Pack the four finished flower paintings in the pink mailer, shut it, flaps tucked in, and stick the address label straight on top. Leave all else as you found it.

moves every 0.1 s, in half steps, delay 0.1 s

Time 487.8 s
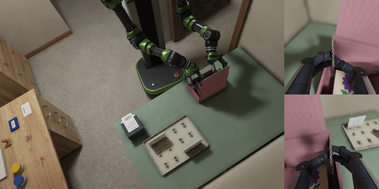C562 R532795401531559425407501462000t500493641i512507647m488508643e440780497 L572794423549558435421499439000t500508641i512493647m488493643e523788545

Ri500466478
Ri500465478m500496498
R508502509500498500500 L489502500501512499500
R508502514497498500500 L487502504499518499500
R505506520487496495500 L484506509492518494500i500534478m500502500
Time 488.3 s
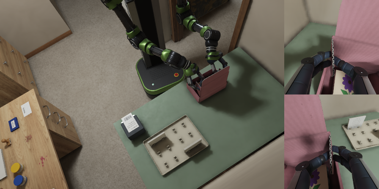C562 R532795401531558424407501463000t500493641i512507647m488508643e440780497 L572794423547557433419499442000t500508642i512493647m488493643e524788545

R503510527479492492500i500466478m500496499 L481510515482516489500
R497516532471490486500i500467479 L477516522474514483500
R496520537465488483500t500517490i500472486m500490495 L474522525467512479500t500484491i500534479m500501500
R494524535462490483500 L475526526463512477500
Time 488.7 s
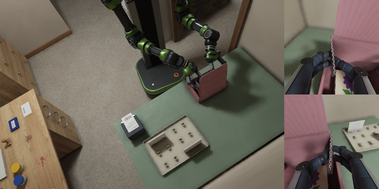C562 R531796404537542417408502460000t500493641i512509647m488508643e434784504 L570796426547542423415498447000t500508642i512491647m488493643e519789554

R494526535460490483500i500471485 L476530525463510477500
R495530532461492482500i500469484 L478532520463508477500
R495530530462494483500i500470484 L479532519465506478500i500536478
R496530525468496486500 L481532515470504482500t500482489i500530485m500511494
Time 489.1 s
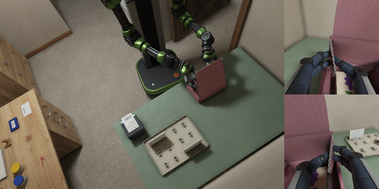C562 R529800409543517411410502457000t500494641i512510648m488508643e427787511 L567800431549517414413498450000t500508641i512491647m488493643e515790563

R499528520472498488500 L484528512474504483500
R501522516481498491500 L487522507481504488500
R502516511486498494500 L489516502488504490500
R505510509 L490510498
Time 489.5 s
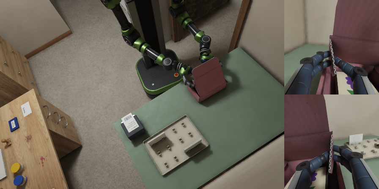C562 R528803411543502410410503457000t500494641i512509648m488508643e426787512 L566803433550501413413497450000t500507641i512491648m488494643e514790565

hold
Li500530484m500509495
R507504504499496501500
hold
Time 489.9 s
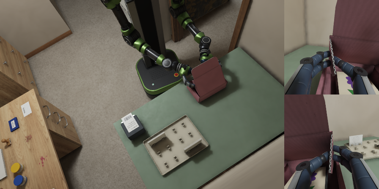C562 R527803411543500410410503457000t500494641i512509648m488508643e426787512 L566804433550500413413498450000t500507641i512491648m488494643e514790565

hold
hold
R503502503t500512493i500477489m500492496 L496502498
R500502500t500504498i500492497m500497499 L500502500
R496502498t500499500i500501500m500501500 L504502502
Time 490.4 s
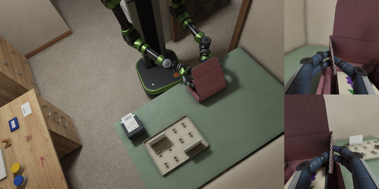C562 R527803411543500410410502457000t500493641i512509648m488508643e426787512 L567804433550500413413498451000t500507641i512491647m488494642e514790565

R492502500t500498500i500502500m500502500 L504502502
R484502518t500497500i500503500m500503500
R476500542t500496500i500503499m500503499 L499500501i500526486
R468498563t500484503i500517498m500515501
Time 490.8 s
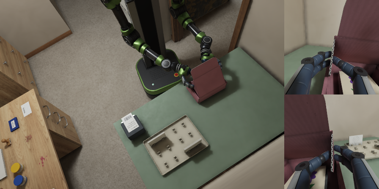C562 R526804412544500410410502456005t500491641i512513649m488512644e423788515 L568804433549500413413498451000t500507641i512494647m488492643e514790565

R468494568499500501500t500481504i500522497m500522502
R477488557495498513500t500483504i500516499m500524502
R489482541491496522500t500490502i500506500m500511502
R496480525489496526500m500500501 L499500501500500500500
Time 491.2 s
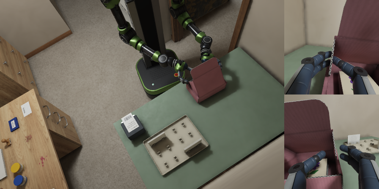C562 R521803423545501411411497455043t500473645i512532646m488534646e416790523 L568804433548500412413498452000t500507641i512494647m488492643e514790565

R499482517491496525500m500494500
R502480517490496528500t500498500m500495500
R505474523489494535500t500499500
R509466527484490550500
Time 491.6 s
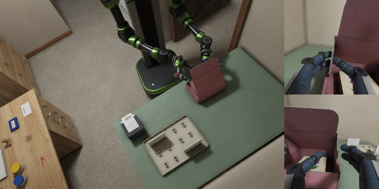C562 R521800427547503412414479453044t500470645i512531647m488531646e414790524 L568804433549500413413498451000t500507641i512494647m488492643e514790565

R512458530478490564500
R513452529473488577500
R513450529470488585500
R512450527471488587500
